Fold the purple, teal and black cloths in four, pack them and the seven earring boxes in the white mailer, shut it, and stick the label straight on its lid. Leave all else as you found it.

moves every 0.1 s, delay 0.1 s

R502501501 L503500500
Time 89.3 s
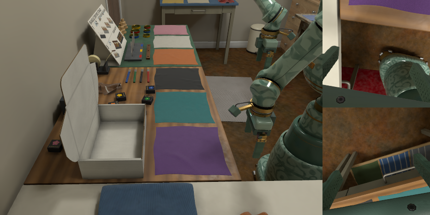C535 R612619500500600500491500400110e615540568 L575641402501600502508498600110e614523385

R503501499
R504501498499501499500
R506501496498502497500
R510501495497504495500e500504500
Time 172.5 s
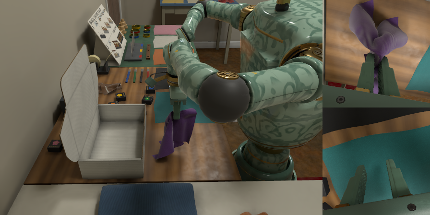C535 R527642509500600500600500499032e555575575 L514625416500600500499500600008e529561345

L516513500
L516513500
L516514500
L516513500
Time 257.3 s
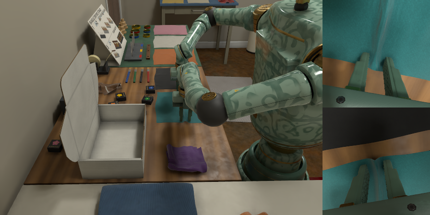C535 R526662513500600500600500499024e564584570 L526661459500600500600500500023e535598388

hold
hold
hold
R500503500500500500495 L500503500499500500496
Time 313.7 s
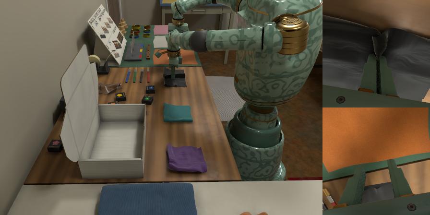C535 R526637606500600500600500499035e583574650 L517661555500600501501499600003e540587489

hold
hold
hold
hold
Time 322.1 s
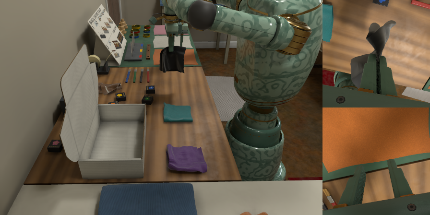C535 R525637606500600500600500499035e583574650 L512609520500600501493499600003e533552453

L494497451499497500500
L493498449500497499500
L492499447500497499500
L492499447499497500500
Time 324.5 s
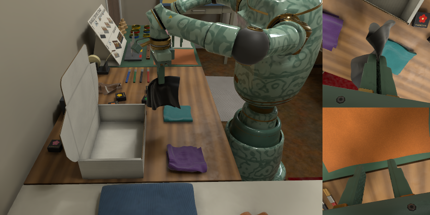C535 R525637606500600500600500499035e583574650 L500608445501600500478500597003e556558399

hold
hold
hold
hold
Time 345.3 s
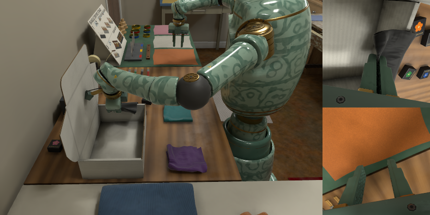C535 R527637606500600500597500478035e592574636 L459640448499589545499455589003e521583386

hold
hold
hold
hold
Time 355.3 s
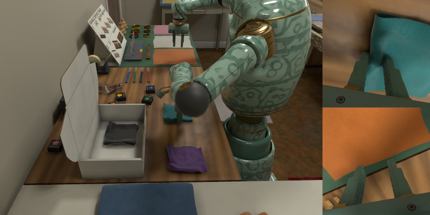C535 R527637606500600500597500478035e592574636 L519661459499600502501498600019e521590388

L500502502499500500496
L500502502
L501502502
hold
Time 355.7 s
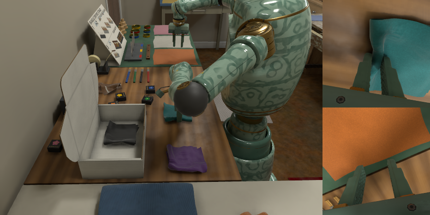C535 R527637606500600500597500478035e592574636 L519661460500600502501498600015e520590389

hold
hold
L500502501500500500496
L500502502500500500492
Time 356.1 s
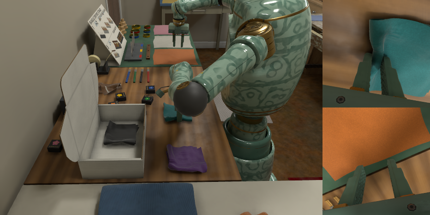C535 R527637606500600500597500478035e592574636 L519661461500600502501498600014e520590389

L500502502500500500497
L500502502500500500497
L500502502
L500502502
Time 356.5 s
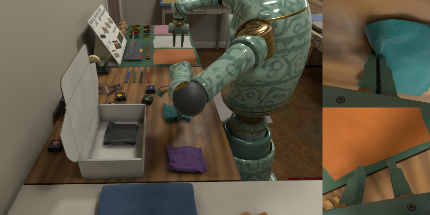C535 R527637606500600500597500478035e592574636 L519661462499600502501498600003e519590390

hold
hold
hold
hold
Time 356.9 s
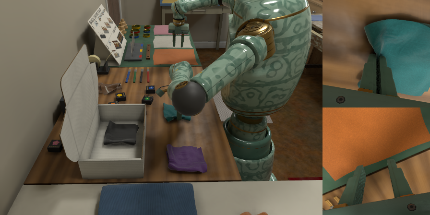C535 R527637606500600500597500478035e592574636 L519661462499600502501498600003e519591390

hold
L500496502
L499490503499500500500
L499486503
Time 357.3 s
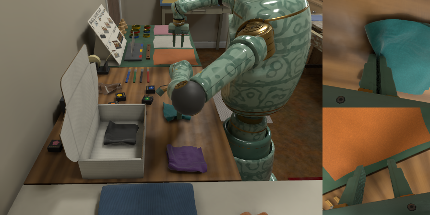C535 R527637606500600500597500478035e592574636 L519660462499600502501498600003e519590391

L499485503
L499485503499500500500
L500486503
L500491502
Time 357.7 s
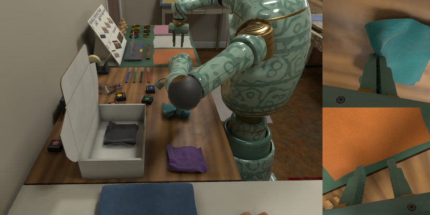C535 R527637606500600500597500478035e592574636 L518654464499600500501500600003e516587392

hold
hold
hold
L498493503
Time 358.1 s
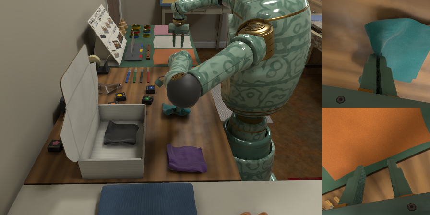C535 R527637606500600500597500478035e592574636 L518652464500600500501500600003e515586393

L496485506
L495482507
L496483508
L496483508
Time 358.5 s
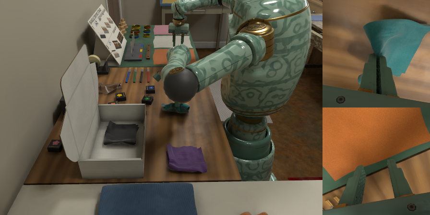C535 R527637606500600500597500478035e592574636 L517647466499600500501500600003e513583394

L495483507
L492480508
L489478509
L487477509
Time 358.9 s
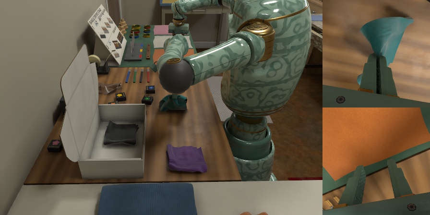C535 R527637606500600500597500478035e592574636 L514638470500600500501500600003e510578398

L487478507
L486480504
L485482502
L484483500
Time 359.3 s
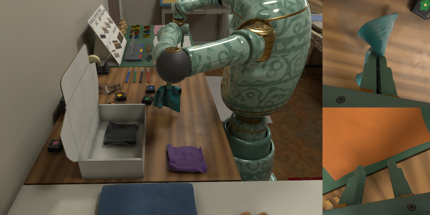C535 R527637606500600500597500478035e592574636 L508629473500600500501500600003e508571400

L484484500
L490490500
hold
hold
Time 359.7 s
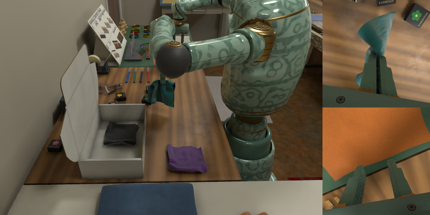C535 R527637606500600500597500478035e592574636 L502623473500600500501500600003e508567401

hold
hold
hold
hold
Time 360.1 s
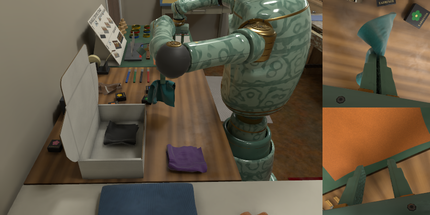C535 R527637606500600500597500478035e592574636 L502623473500600500501500600003e508567401

hold
hold
hold
hold
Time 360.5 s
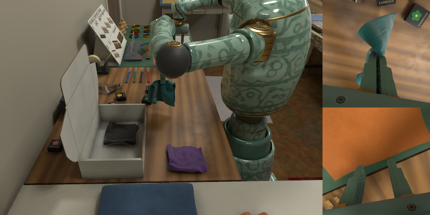C535 R527637606500600500597500478035e592574636 L502623473500600500501500600003e508567401

hold
hold
hold
L498499500
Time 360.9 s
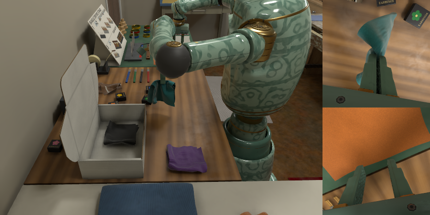C535 R527637606500600500597500478035e592574636 L502623473500600500501500600003e508567401

L489498500500499500500
L479496500
L474496501
L474496501
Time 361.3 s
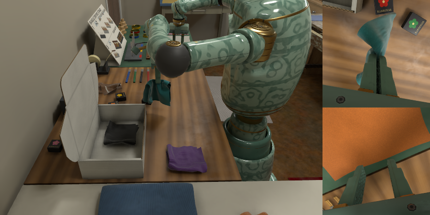C535 R527637606500600500597500478035e592574636 L496622473500600500500500600003e508567401

L474496501500499500500
L473496501
L470498501
L466500500
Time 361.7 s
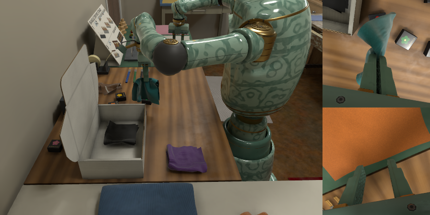C535 R527637606500600500597500478035e592574636 L484621474501600500500500600003e506567405

L464501500
L465501499
L472501498e496508509
L480502496501500502500
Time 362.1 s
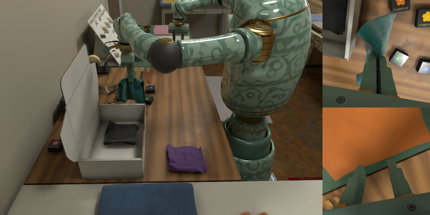C535 R527637606500600500597500478035e592574636 L470621474501600500500500600003e504568410

L484502495502500501500
L486503494503500500500
L491508489506500501500
L497515481509500501500
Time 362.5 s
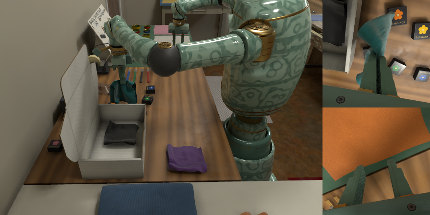C535 R527637606500600500597500478035e592574636 L462623472500600504500496600003e503572411

L500517478511500500500
L501516478511500500500
L501512481510500500500
L501510482510499500500
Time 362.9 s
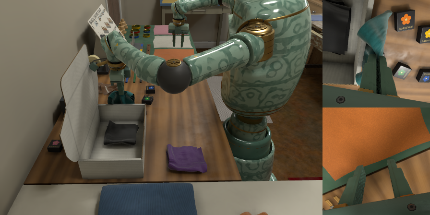C535 R527637606500600500597500478035e592574636 L461630462500598520500480598003e509579400

L501509483510499500500
L501509483510500501500
L500510482509500501500
L500512482509500500500
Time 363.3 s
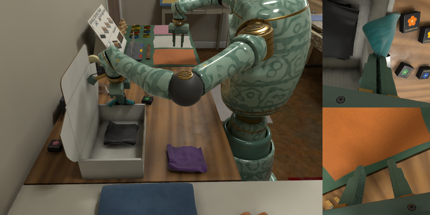C535 R527637606500600500597500478035e592574636 L461634455499594534500466594003e516583391

L501513482509500500500
L501512483508500500500
L501507489
L500502497
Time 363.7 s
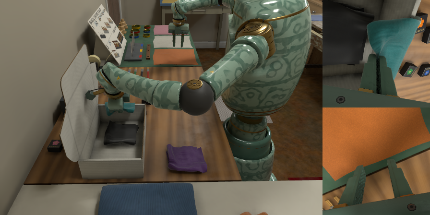C535 R527637606500600500597500478035e592574636 L461640447500589546499454589003e523586385

L500500500500500500500
hold
hold
hold
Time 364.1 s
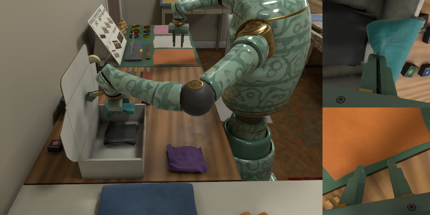C535 R527637606500600500597500478035e592574636 L461640447500589546500454589003e523587384

hold
hold
hold
hold
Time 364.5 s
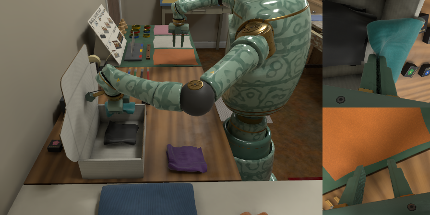C535 R527637606500600500597500478035e592574636 L461640447500589546500454589003e523587384

hold
hold
hold
L501505495502500500500
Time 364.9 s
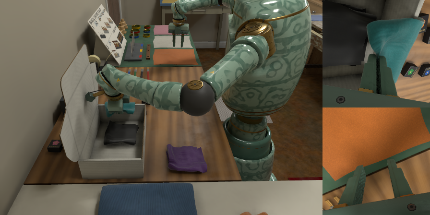C535 R527637606500600500597500478035e592574636 L461640447500589546500454589003e523587384

L501510490505500500500
L500512487506500500500
L500512487505500500500
L501511487504500500500
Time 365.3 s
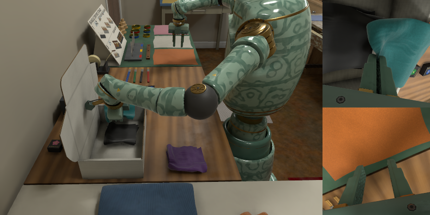C535 R527637606500600500597500478035e592574636 L461644443500586551500449586003e525588383

L501510487503500500500
L500510487502500500500
L500509487502500500500
L501507487502500501500
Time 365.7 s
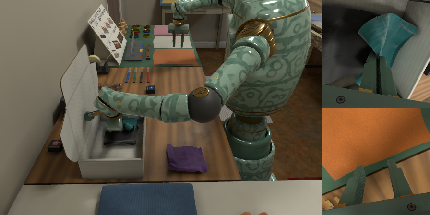C535 R527637606500600500597500478035e592574636 L461649437500583556500444583003e527590382

L501504487
L500504487
L500503487
L501502489
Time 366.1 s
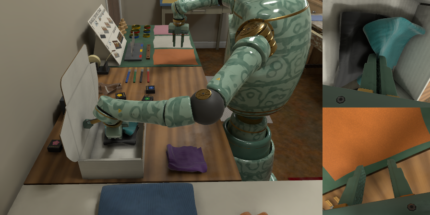C535 R527637606500600500597500478035e592574636 L461651431499582557500443582003e529591381

L501501490
L500501490
L500501490
L500500490
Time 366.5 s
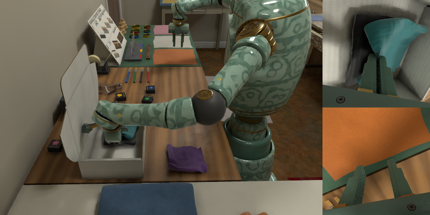C535 R527637606500600500597500478035e592574636 L461652427499582557500443582003e530591380

L500500492
L500500495
hold
hold
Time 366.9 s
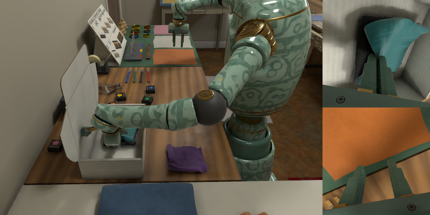C535 R527637606500600500597500478035e592574636 L461653424499582557500443582003e530591380

hold
L501501497501500500500
L501503495502500500510
L500502496502500500507
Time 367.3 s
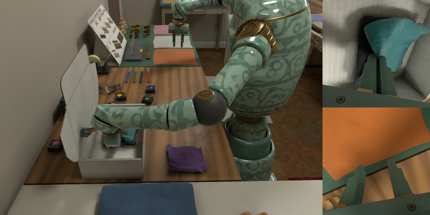C535 R527637606500600500597500478035e592574636 L461653423499582557500443582004e530591380

L500500498500500500507
L501499500
L501498500499500500506
L501497496495500500500
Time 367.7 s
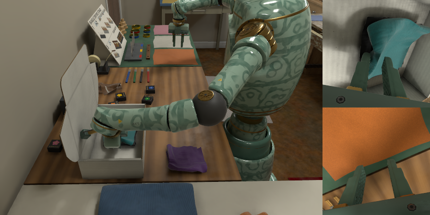C535 R527637606500600500597500478035e592574636 L461653422499582558500442582021e530591380

L500497492490500500500
L500496491488500500500
L501495492488500500503
L501492494485500500500
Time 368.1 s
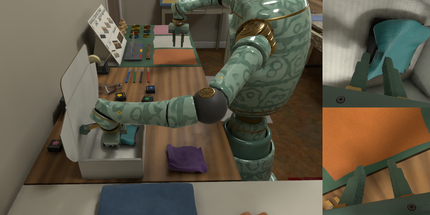C535 R527637606500600500597500478035e592574636 L461652420499588547500453588021e530589379

L500488496482500499500
L500485497481500499500
L500485497482500500504
L500486497481500500500
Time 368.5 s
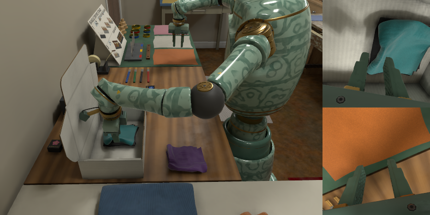C535 R527637606500600500597500478035e592574636 L461647417500598520499480598028e528585380

L501485497482500500504
L505480497489500499500
L509475497497500499504
L511473496
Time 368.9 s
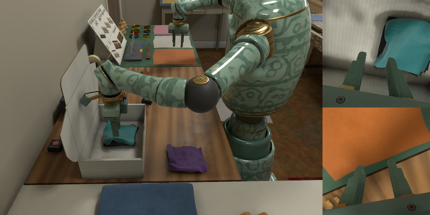C535 R526637606500600500597500478035e592574636 L462639416500600500499500600036e525582381

L511476496
L507486498
L502495500
hold
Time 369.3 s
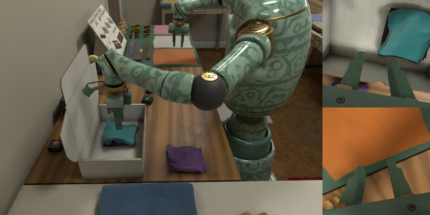C535 R527637606500600500597500478035e592574636 L466631415500600500499500600036e528578378

hold
L521500491500500500503
L541501482500501500504
L549500478
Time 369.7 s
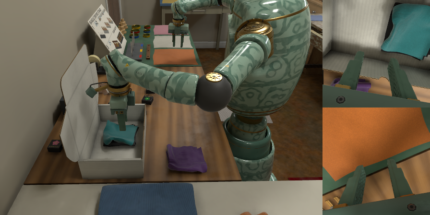C535 R526637606500600500597500478035e592574636 L471631412500600500499500600040e531578376

L548500479
L548501479
L547502480500501499504
L540507483
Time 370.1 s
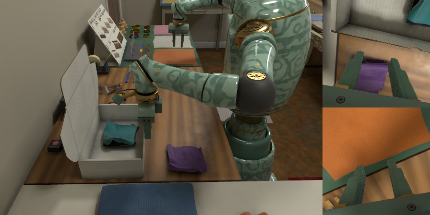C535 R527637606500600500597500478035e592574636 L492631403499600500500500600044e551572366

L533513486
L529516487e528493496
L528515488501500500503e527495498
L528515488e527494499
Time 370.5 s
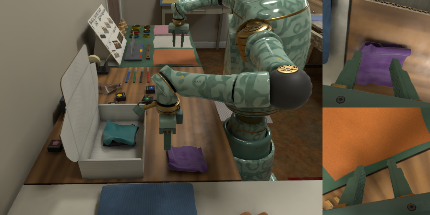C535 R526637606500600500597500478035e592574636 L506637396500600500501500600047e567567363

L528516488
L528515488
L526514489
L517509493
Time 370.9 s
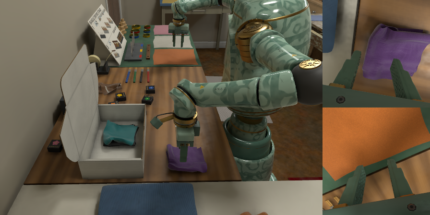C535 R527637606500600500597500478035e592574636 L518644391500600500501500600047e578563362

hold
hold
hold
L501507499
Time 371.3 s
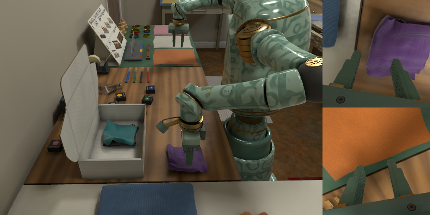C535 R527637606500600500597500478035e592574636 L521646390500600500501500600047e582562363

L501515499501500500497
L501518499
L501518500501500500500
L501515500e496507499
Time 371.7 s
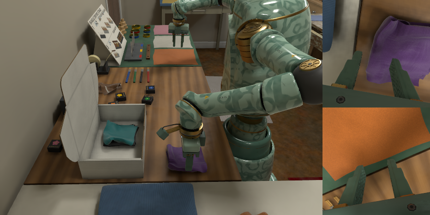C535 R527637606500600500597500478035e592574636 L521652390500600501501499600044e580563362

L501512499
L501511500
L501511500
L500511500
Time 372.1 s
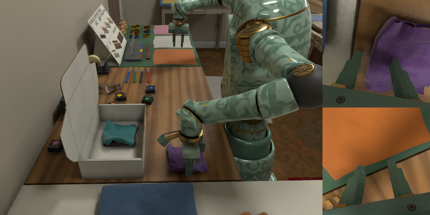C535 R527637606500600500597500478035e592574636 L521658390500600502501498600044e578565362

L500510500
hold
L501501500500500500496
L500502501
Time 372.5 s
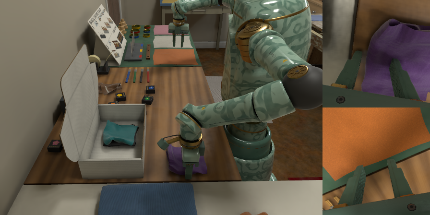C535 R527637606500600500597500478035e592574636 L521661390500600502501498600044e576566362

L500501501500500500496
L500501502
L501501502500500500495
L501501502
